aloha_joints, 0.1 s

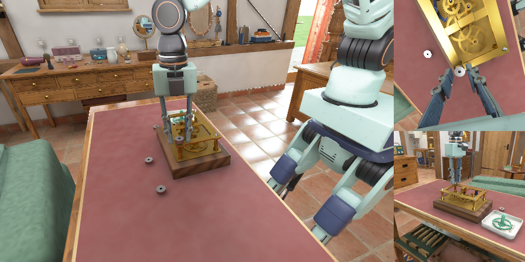R joints -12 38 -25 92 19 55 80, 559 -59 137, 0 0 -100, -98 18 1, 34. Torso joints 374. Base. Camera 673 398 428, -29 -81 -52, -94 35 -1
[-0.202, 0.658, -0.442, 1.610, 0.331, 0.954, 1.396, 0.24, 0.374, 0.000, 0.000, 0.000]

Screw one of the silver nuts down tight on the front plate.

[-0.115, 0.629, -0.318, 1.620, 0.240, 0.926, 0.943, 0.24, 0.374, 0.000, 0.000, 0.000]
